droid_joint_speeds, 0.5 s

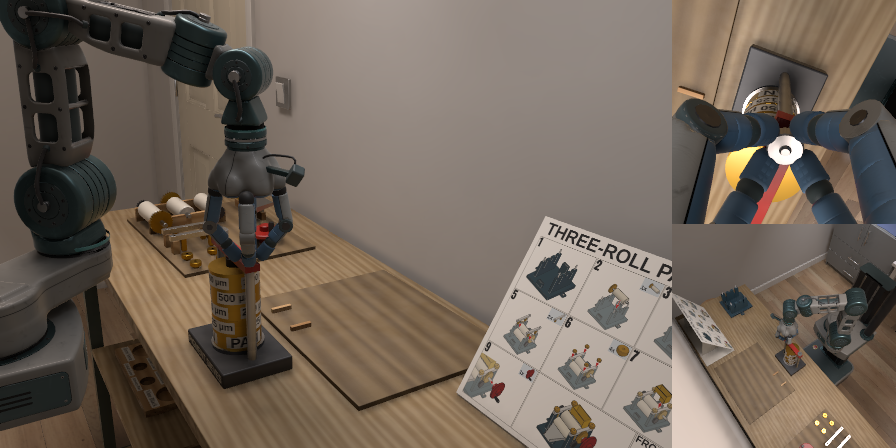R joints -39 77 -6 119 0 68 166, 412 -73 211, 0 0 -100, -91 41 0, 19, tips 0 -18 156, 19 0 158, 0 20 157, -19 0 157. Torso joints 592. Base. Camera 78 -904 562, 48 82 -33, 87 -50 1

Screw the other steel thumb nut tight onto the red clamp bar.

[0.08, -0.10, -0.06, 0.04, 0.02, 0.02, -1.28, 0.82, 0.000, -0.040, 0.015, 0.065, 0.000, 0.032, 0.000, 0.058, 0.027, -0.060, 0.000, 0.029, 0.000, 0.000, 0.000, 0.000]
